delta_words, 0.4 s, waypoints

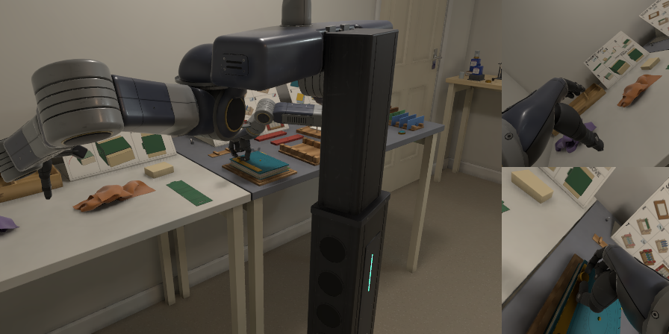R -52 543 1408, -3 100 3, -66 -5 75, 8, tips 17 30 107, 18 62 107, 7 45 63, -10 43 56, -22 42 51. L -478 359 873, -20 84 51, 30 55 -78, 96, tips 15 12 123, 21 -106 124, 4 -106 125, -13 -107 122, -28 -104 102. Base. Camera 583, -1 38 93, 100 2 0

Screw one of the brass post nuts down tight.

R down 2 near 1 cw 35 close 8t502506497i501495499m500500500r500499500l501499501 L left 1 down 1t500500500 B500500500
